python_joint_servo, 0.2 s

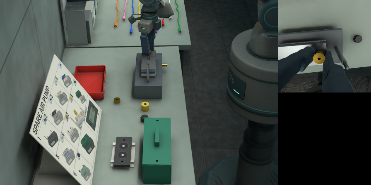R joints 27 30 117 0 34 -166, 455 -218 131, 0 0 -100, -66 -75 0, 23. Torso joints 264. Camera 965 1348 1146, -22 -77 -60, -95 30 -2
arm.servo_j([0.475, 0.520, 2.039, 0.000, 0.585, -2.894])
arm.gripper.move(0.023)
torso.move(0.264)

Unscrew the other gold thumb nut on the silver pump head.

arm.servo_j([0.474, 0.520, 2.039, 0.000, 0.585, -2.893])
arm.gripper.move(0.038)
